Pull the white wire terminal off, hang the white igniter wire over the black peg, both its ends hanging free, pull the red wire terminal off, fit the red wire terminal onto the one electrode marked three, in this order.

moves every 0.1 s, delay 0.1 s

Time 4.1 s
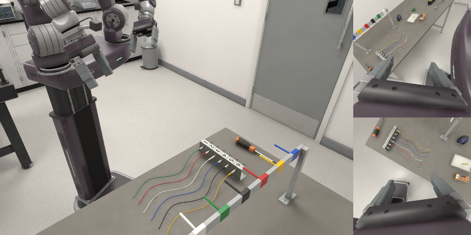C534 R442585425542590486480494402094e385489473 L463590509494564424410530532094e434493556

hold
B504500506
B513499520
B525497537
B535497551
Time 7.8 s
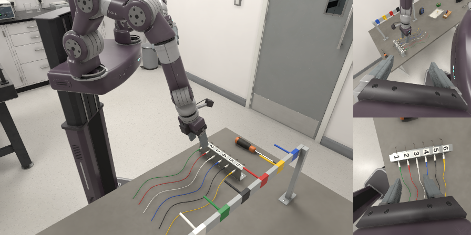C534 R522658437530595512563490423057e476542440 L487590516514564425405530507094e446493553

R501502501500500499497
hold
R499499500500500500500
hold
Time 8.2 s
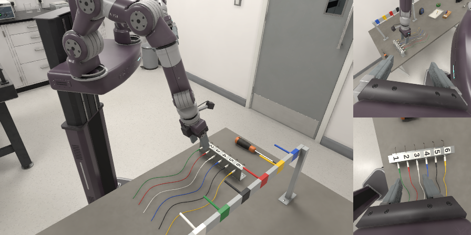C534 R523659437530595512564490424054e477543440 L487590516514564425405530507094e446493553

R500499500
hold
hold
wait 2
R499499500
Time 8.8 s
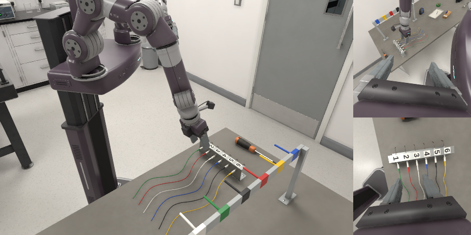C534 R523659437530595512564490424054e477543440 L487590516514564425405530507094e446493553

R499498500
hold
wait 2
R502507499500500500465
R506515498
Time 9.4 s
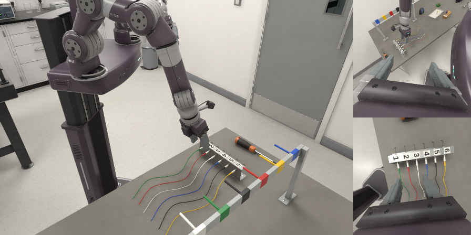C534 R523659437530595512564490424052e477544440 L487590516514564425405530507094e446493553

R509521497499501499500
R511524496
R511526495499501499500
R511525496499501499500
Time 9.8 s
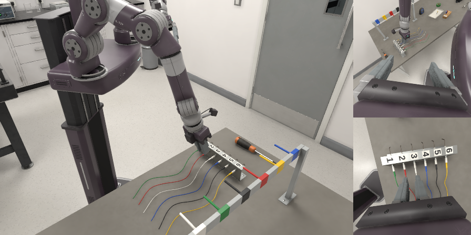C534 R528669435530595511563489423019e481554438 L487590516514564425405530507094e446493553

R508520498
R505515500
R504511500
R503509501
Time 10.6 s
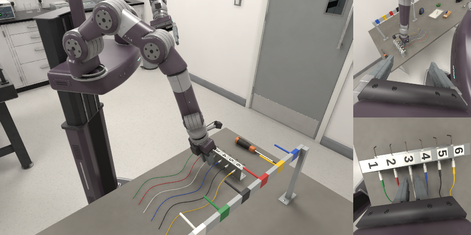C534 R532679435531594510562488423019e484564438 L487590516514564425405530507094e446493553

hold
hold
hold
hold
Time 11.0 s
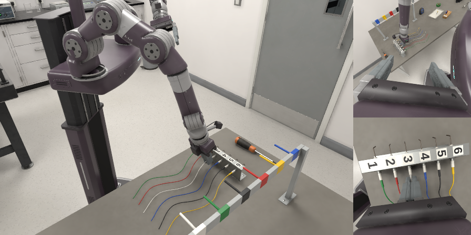C534 R532679434531594510562488423004e484564438 L487590516514564425405530507094e446493553

hold
R496499499500500500500
R493499497
R491500495500500501500
R490503494500500502500
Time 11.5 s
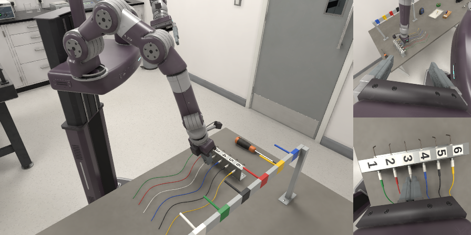C534 R531679434531594511562488423004e483564437 L487590516514564425405530507094e446493553

R494509497499500505500
R500513501499500508500
R503514504499500508500
R504512505499500506510
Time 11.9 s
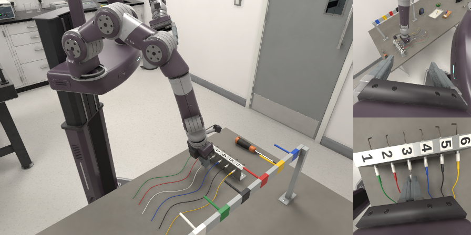C534 R529684433523597510563493423004e491566436 L486590516514564425405530507094e446493553

R503506503499500503508
hold
hold
hold
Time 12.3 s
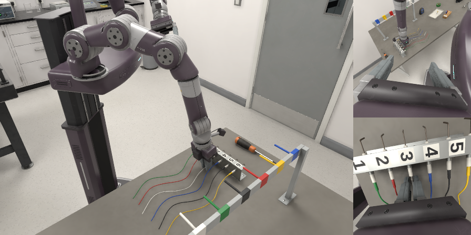C534 R530686434519598509563495423012e493567437 L487590516514564425405530507094e446493553

hold
hold
hold
hold
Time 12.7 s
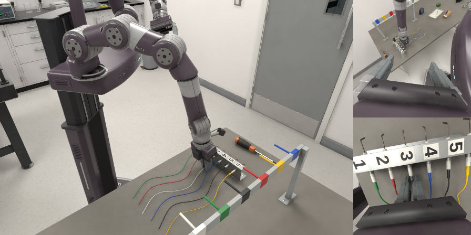C534 R530686434519598509563495423012e493567437 L487590516514564425405530507094e446493553

hold
hold
hold
hold
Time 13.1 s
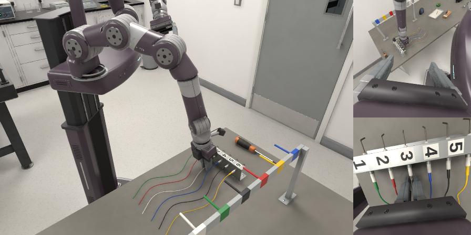C534 R530686434519598509563495423012e493567437 L487590516514564425405530507094e446493553

hold
hold
hold
R497490500
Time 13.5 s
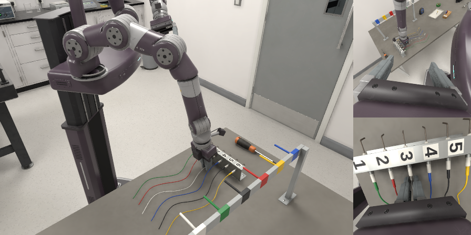C534 R530686434519598509563495423012e493567437 L487590516514564425405530507094e446493553

R495481498
R491473495
R486470492
R477475484500502502500
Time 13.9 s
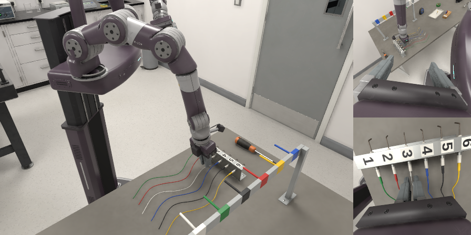C534 R528678432519598509563494423012e491557435 L487590516514564425405530508094e446493553

R469485475499505505500
R465494469498509508500
R465500465497513510500
R465504465496515512500
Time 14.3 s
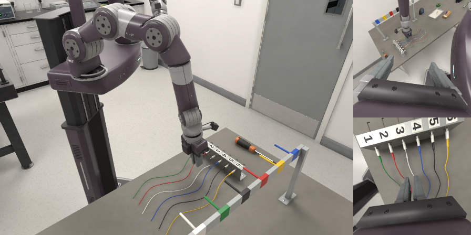C534 R516672421512599505556498417012e488550426 L487590516514564425405530507094e446493553

R466505468495515512500
R472504475496512510500
R480502482497509507500
R489500491498505504500
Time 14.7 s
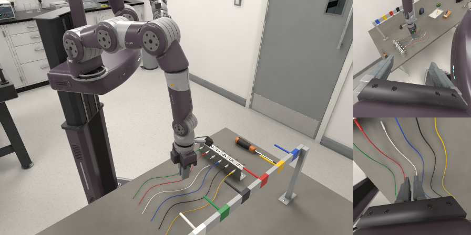C534 R503674408498600500539501408012e487551419 L487590516514564425405530507094e446493553

R496499497
hold
hold
hold
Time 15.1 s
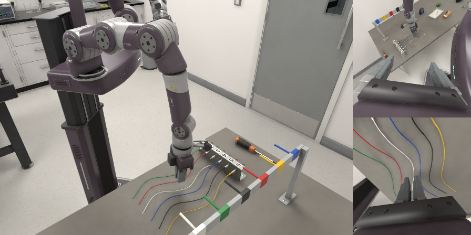C534 R502674406495600498536500407012e487552419 L487590516514564425405530507094e446493553

hold
R499508500500502500500
R499516499500504500500
R499522498500506500500
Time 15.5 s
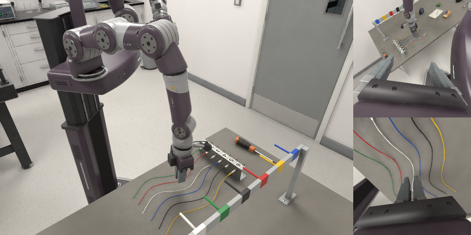C534 R502677406495600499534500406012e487555418 L487590516514564425405530507094e446493553

R499523497499507500500
R499520498
R499514500500502499500
R499509501
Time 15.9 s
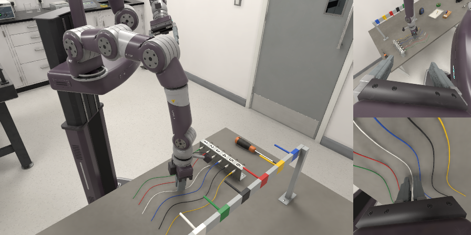C534 R502686405494600499527500404012e487564417 L487590516514564425405530507094e446493553

R499505501
R499502501
hold
hold
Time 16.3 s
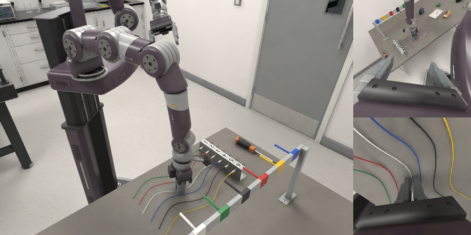C534 R502688405495600499526500404012e487565417 L486590516514564425405530507094e446493553

R499501501500500500488
hold
hold
hold
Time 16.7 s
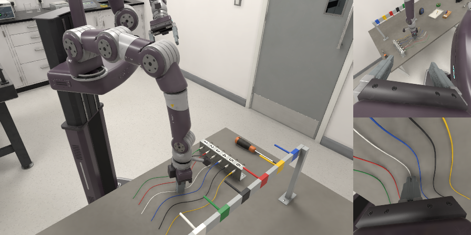C534 R502688405496600499526500404001e487565417 L487590516514564425405530508094e446493553

hold
hold
R499493501
R499483501500499500500
R502469498499498499500
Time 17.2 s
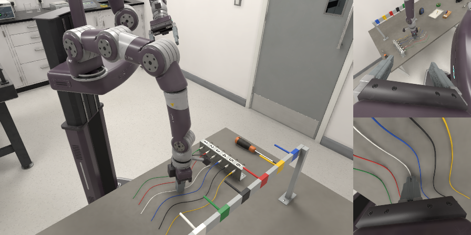C534 R502685405496600499527500404001e487562417 L487590516514564425405530507094e446493553

R503459496498497499500
R503453495498496498500
R504452495498495497500
R505452494498495497500
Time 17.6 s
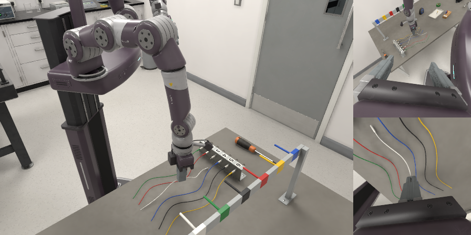C534 R503666403499600495532496405001e484545418 L487590516514564425405530508094e446493553

R506453492498495497500
R508454488497494497500
R510456484496493497500
R514460480496492496500
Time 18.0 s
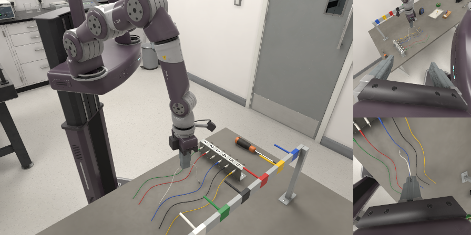C534 R507647398505599491540489409001e478529421 L487590516514564425405530508094e446493553

R517465476496491495500
R520470472496490494500
R521475469495490494500
R522477467495490494500
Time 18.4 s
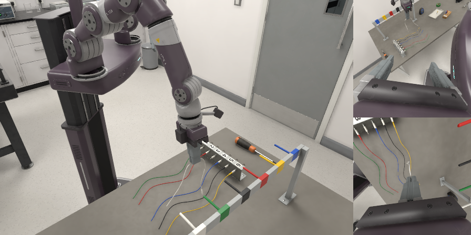C534 R515634387515598486552480417001e474524420 L487590516514564425405530507094e446493553

R522479468495491494500
R518483474496492495500
R513488482496494496500
R507492491
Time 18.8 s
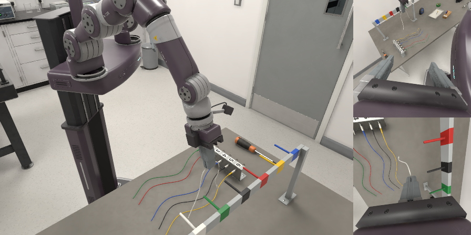C534 R524627375523596483560472425001e472525417 L487590516514564425405530507094e446493553

R501496498
hold
hold
hold
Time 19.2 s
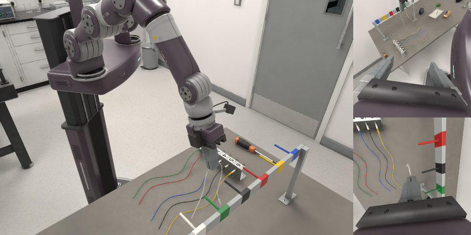C534 R524627374524595482560471425001e472524417 L487590516514564425405530507094e446493553

hold
hold
hold
R499499502
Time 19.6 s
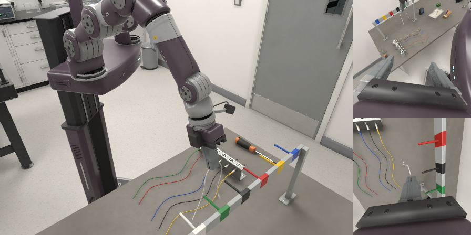C534 R524627374524595482560471425001e472524417 L487590516514564425405530508094e446493553

hold
hold
hold
hold
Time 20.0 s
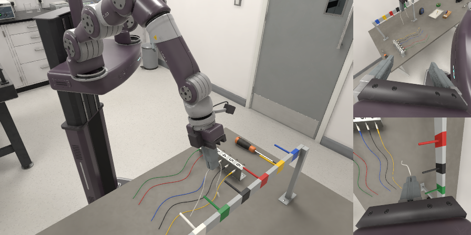C534 R524627375524595482560471425001e472524417 L487590516514564425405530507094e446493553

hold
hold
hold
hold
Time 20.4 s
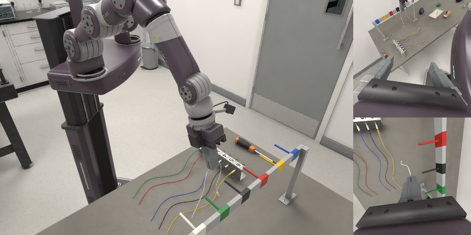C534 R524627375524595482560471425001e472524417 L487590516514564425405530507094e446493553

hold
hold
hold
hold
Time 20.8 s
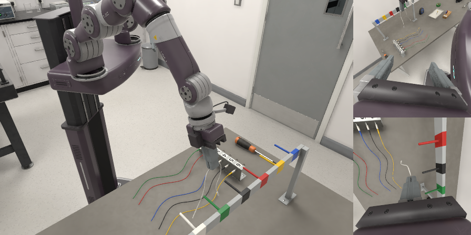C534 R524627375524595482560471425001e472524417 L487590516514564425405530507094e446493553

R505499492
R512500484
R515501480
R516501478
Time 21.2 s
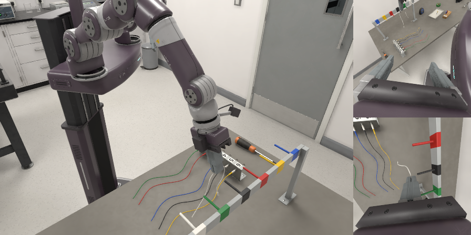C534 R529627369524595482560471425001e474530414 L487590516514564425405530507094e446493553

R516501479
R514502482
R509504488
R504507494500500500510
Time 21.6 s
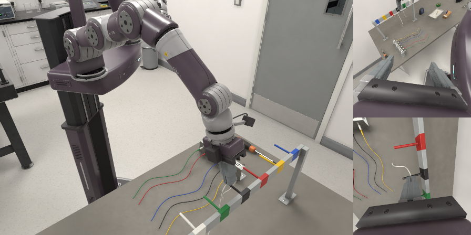C534 R535629361524596483560471425001e476539410 L487590516514564425405530507094e446493553

R501505498500500500508
hold
R500498501499500499500
hold
